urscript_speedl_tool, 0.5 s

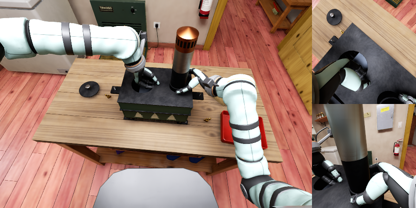R 82 411 339, -78 62 7, 8 0 100, 57, tips 13 3 104, 20 72 105, 7 73 105. L 2 426 346, 81 59 -7, 58 -81 -5, 0, tips 13 -33 103, 19 -44 105, 5 -44 105. Base. Camera 598, 0 85 52, 100 0 0

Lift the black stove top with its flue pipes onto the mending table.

speedl(in_tool([0.005, 0.000, -0.004, 0.00, 0.00, 0.00]), a=5) # right
rq_move(138) # right
set_thumb([0.006, 0.084, -0.020]) # right
set_index([-0.003, -0.044, -0.006]) # right
set_middle([-0.001, -0.036, -0.009]) # right
speedl(in_tool([0.000, 0.005, -0.003, 0.00, 0.00, 0.00]), a=5) # left
rq_move(253) # left
set_thumb([0.001, 0.001, 0.002]) # left
set_index([0.000, 0.000, 0.000]) # left
set_middle([0.000, 0.000, 0.000]) # left
set_base([0.000, 0.000, 0.000])
